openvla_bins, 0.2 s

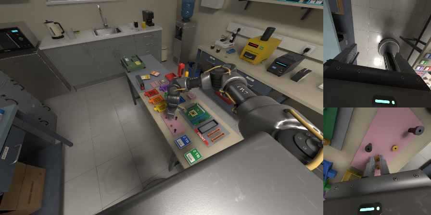R 71 78 810, 0 65 76, -27 73 -62, 15. L -549 53 305, 0 64 77, 92 -30 25, 110. Base. Camera 705, 0 -64 -77

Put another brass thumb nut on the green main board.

135 114 111 128 117 115 22 128 128 128 128 128 128 255 128 128 128
